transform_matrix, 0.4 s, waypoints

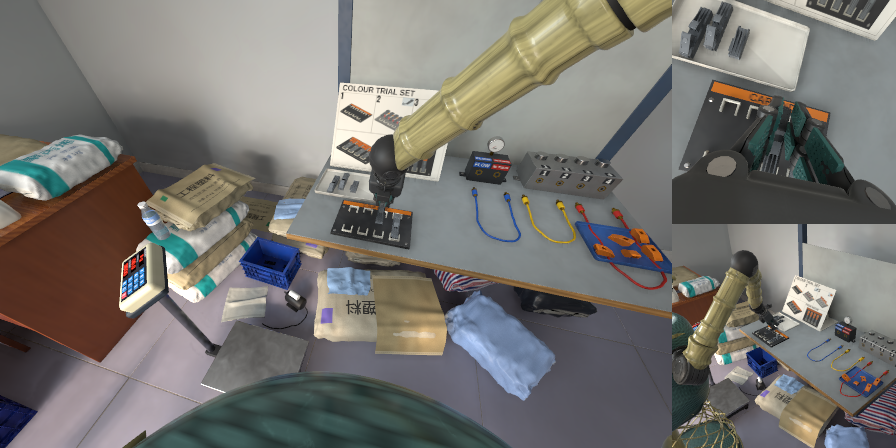R 723 14 88, 53 -1 -85, -4 -100 -1, 14. Head 13 45. Camera 129 18 546, 69 16 -70, 23 -97 0
matrix: 0.850 -0.038 0.526 0.723 -0.040 -0.999 -0.008 0.014 0.526 -0.014 -0.851 0.088; gripper: 0.014
head: 0.232 0.778

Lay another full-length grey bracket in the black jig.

matrix: 0.849 -0.037 0.527 0.714 -0.038 -0.999 -0.008 0.011 0.527 -0.013 -0.850 0.076; gripper: 0.000
